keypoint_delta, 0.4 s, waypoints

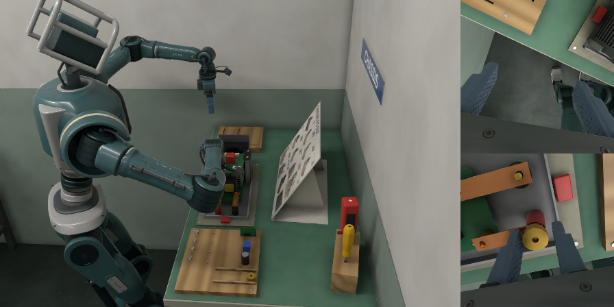R -86 942 1268, 0 100 0, -13 0 -99, 33. L -116 780 1698, 0 100 0, 11 0 -99, 84. Base. Camera 995, -2 51 86, 100 4 0

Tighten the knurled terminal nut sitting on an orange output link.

R500499498454500485546501519
